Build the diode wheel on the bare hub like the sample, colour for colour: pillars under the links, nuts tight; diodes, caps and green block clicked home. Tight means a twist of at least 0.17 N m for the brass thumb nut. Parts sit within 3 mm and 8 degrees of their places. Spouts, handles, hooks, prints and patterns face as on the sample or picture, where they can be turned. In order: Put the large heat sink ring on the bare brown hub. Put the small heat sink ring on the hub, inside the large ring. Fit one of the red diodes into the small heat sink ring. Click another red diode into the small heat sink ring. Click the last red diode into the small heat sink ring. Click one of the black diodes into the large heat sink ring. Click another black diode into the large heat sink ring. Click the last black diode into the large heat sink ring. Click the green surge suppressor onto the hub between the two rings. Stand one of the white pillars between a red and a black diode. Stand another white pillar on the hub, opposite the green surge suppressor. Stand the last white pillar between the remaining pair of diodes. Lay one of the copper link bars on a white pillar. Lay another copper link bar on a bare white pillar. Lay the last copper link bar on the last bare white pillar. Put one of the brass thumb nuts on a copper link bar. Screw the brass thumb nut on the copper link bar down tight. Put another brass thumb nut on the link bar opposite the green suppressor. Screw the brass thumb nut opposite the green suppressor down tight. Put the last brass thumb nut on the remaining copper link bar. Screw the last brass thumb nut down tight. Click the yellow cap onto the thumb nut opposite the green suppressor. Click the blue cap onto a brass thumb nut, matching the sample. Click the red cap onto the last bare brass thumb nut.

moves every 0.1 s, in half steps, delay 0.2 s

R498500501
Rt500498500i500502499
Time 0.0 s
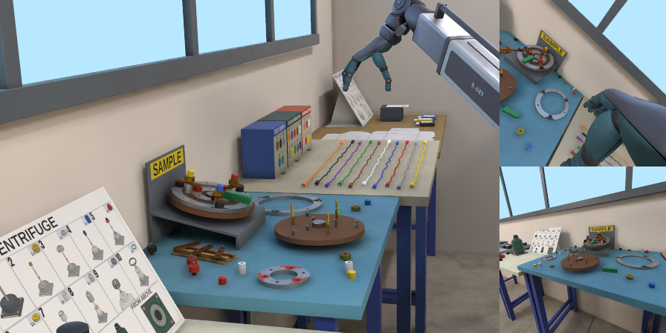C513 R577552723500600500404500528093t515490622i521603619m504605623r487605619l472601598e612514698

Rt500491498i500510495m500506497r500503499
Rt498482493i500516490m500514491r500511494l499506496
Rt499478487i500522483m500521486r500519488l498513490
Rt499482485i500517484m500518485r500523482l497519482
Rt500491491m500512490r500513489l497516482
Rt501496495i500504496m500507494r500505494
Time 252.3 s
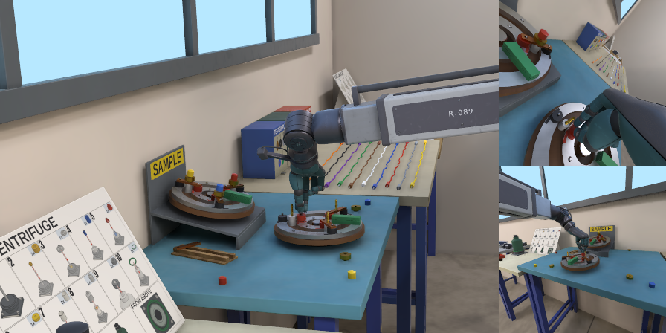C513 R526613649500600500519500598000t516541622i524553621m506552623r491532578l482532570e547560613

R501510502i498494498m499493497r500499496l502499496
R501512502t500503499i500499500m500498500r500499496l502500496
R499514503t500500499r500499496l502500496
R498520501t500504499i500499500m500497499r500499496l501500497
R498524501t500505498r500499496l500500499
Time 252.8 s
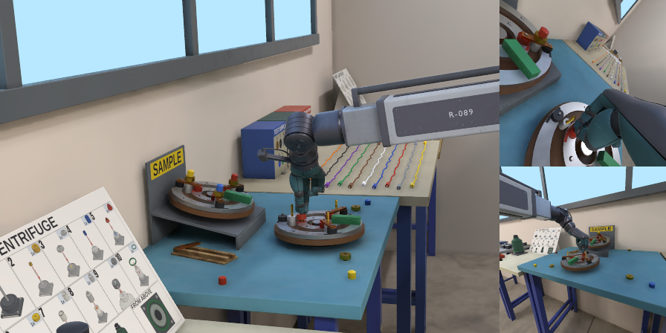C513 R526614649499600500519500598000t516545621i523550620m506550622r491530575l483531565e547561613

R496528501r500500497l500500501
R497524503r500500498
R497524505r500500499
Rl500500502
Rm500498499
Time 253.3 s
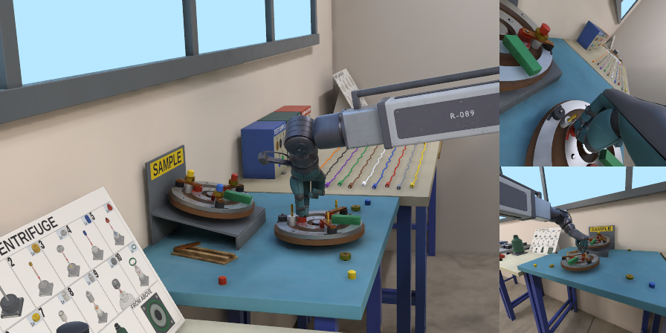C513 R526616648499600501519500598000t515543620i523549619m506549622r492530571l483531562e547563613

R497524503
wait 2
R497512505t501500500i500505501m500503500r500501501l500501502
R497502505t500490501i502513503m500513501r500501503
R497496505t500484502i501516503m501519501r500501506l500500502
R499492503t500484502i500515502m500516501l500500502
Rt500491501l500501506
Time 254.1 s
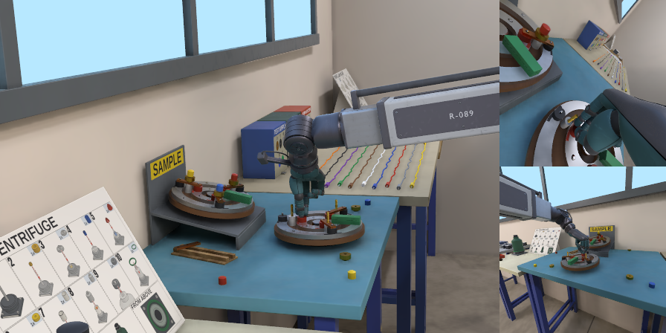C513 R525616649500600500519500598004t515538621i524558622m506557622r492530574l482531565e547563613

R500500500
R500504500i500501500
R498506501
R499510503
R499512503
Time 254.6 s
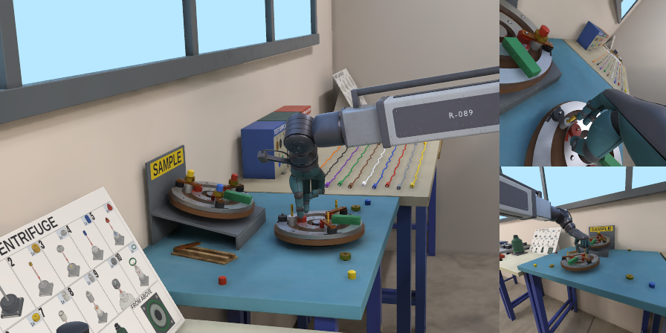C513 R526615649500600500519500598028t515526622i524569623m506569623r492531578l482532570e547562613

R501512502
R500510500
R498508501
R498506501
R499504503
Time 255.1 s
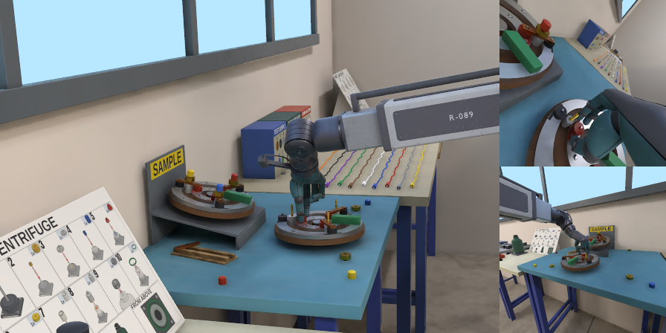C513 R526618649500600500519500598029t515526622i524569623m506569623r492531578l482532570e547564613

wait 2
Rt500503500i500498500m500498500
Rt500506500i500495500m500495500
Ri500495500
Rt500506500i500494500m500495500
Rt500505500i500494499m500495500
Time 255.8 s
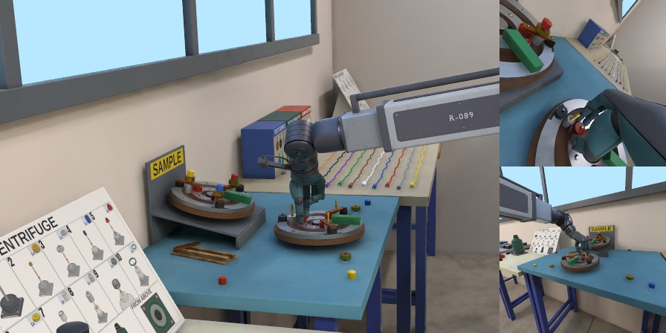C513 R526619649499600500519500598022t515529622i524566623m506566623r492531578l482532570e547565613

Rt500501499i500495499m500495500
Rt501506498i499498500m500498499
Rt501513495i499496499m500495497r500499497l500500498
Rt502520492i498493498m500493496r500499496l501499496
Ri499492498m500492497r500499496
Rm499492497r500499496l502499496
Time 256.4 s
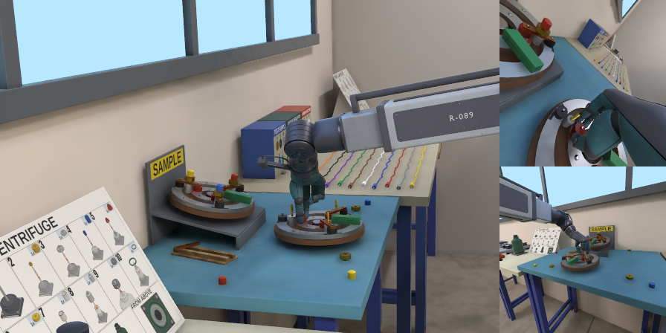C513 R526619649499600500519500598015t515532622i524562623m506563623r492531577l482532569e547565613

R499498503t502518494i499491498r500499496l502500496
R499496503r500499496l501500496
Rr500499496l501499496
Rt502518493i498492498r500499496l500499496
Rr500499496l500500497
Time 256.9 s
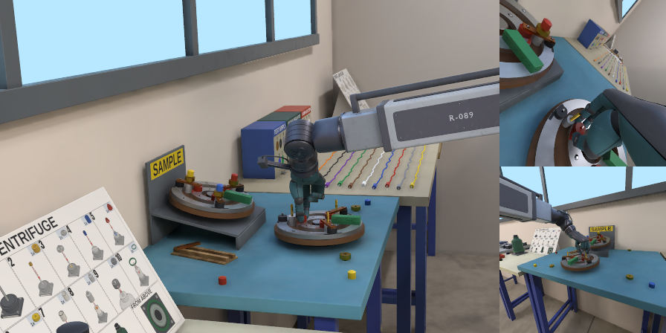C513 R526618649500600500519500598014t515532622i524561623m505562623r492529572l484531562e547565613

Rr500499496
hold
Rr500500497l500501499
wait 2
Rt501509497i500496499m500496498
Rt500499500i500499500m501500500r500500501l500500501
Ri500501500m500501500
hold
Rt500500499i500501500m499501500
Ri500501500m500501500
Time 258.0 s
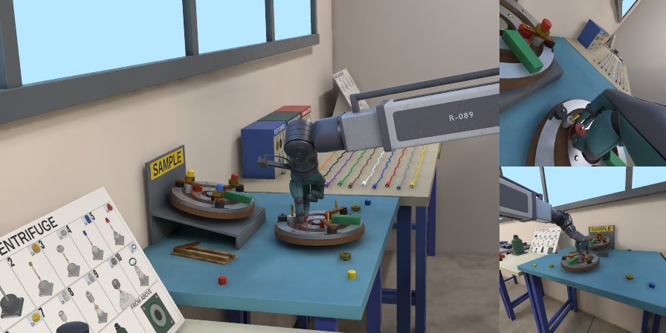C513 R526618649499600500519500598018t514530622i524562623m506563623r492528567l483531557e547564613

R500500500t500496500i499506500m500505500
Ri500506500r500500503l500500505
Rm501503500r499503506l499501506
Rt501499500r499502506l499501506
R499496503r499502505l500500504
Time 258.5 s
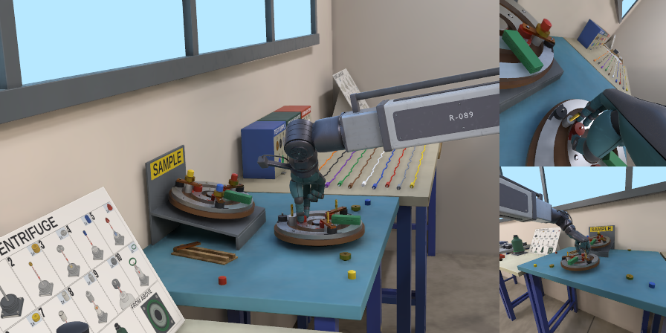C513 R526618649500600500519500598025t514527622i523567623m505568623r492528568l483531559e547564613

R499490503r500501504l500500506
R498482501499500498500r500501503l500500505
R496472499499498498500r500501503l500500504
R489466499499490496500l500501502
R482462497499480492500l500501502
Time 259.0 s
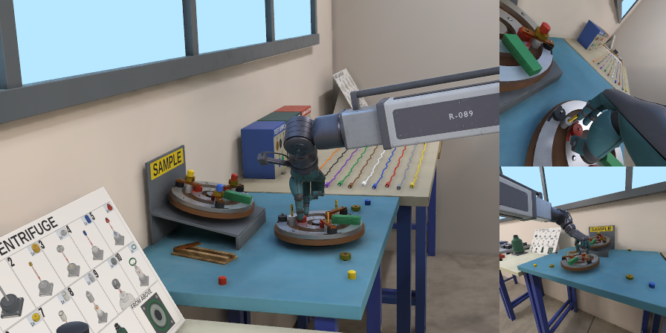C513 R526616649500600500519500598027t515526622i524569623m506568623r491531576l482532568e547562613

R471464495500468487500
R459472490499454484500
R456484489500450481500
R460492492503454482500
R467500494502464487500
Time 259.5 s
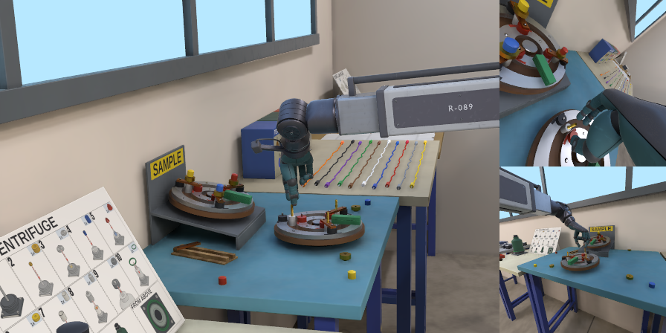C513 R521607647508600500500500600027t515526622i524569623m506568623r491532578l482532570e544555612

R475508493503472491500
R484514495502480493500
R493514498
R498512501500498500500
hold
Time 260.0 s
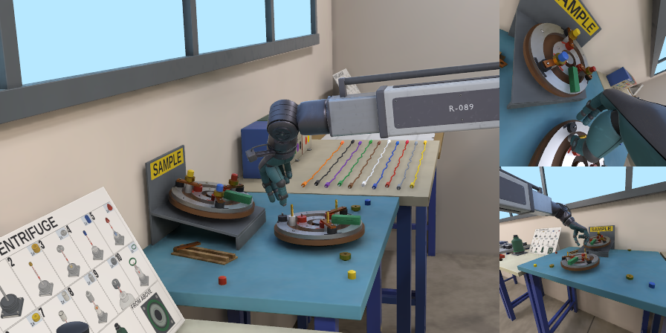C513 R512606645520598508465500594027t515526622i524569623m506568623r491532579l482532570e539556610

hold
hold
R499500503t500499500i500502500
Rt500492502i499510501m499493497
Rt499479502i496522499m499482488
Rt500470500i496529496m499474477
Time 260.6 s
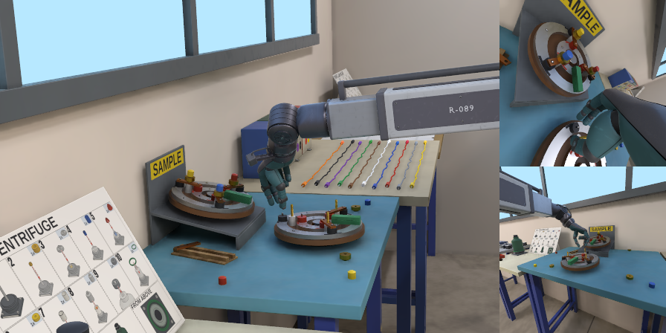C513 R512608645521597508462500593028t515526622i524570623m506568623r491532579l482532570e539557610

Rt500473498i494523495m500477471
Ri495513496m501488482
Rm501495490
Rm501498494
Rt500499500
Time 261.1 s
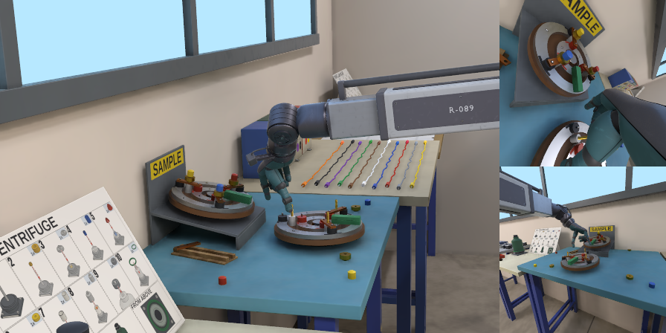C513 R512608645521598508463500593063t515492622i516603619m506538593r491532579l482532570e539557610

R500496500t500504500i500497501m500499497
R498490501t500508500i500494502
R495482497500498500500t500511500i500491503m500500499
R491472492499496498500t500511500i499490502
R481466479501494497500t500511500i499490502
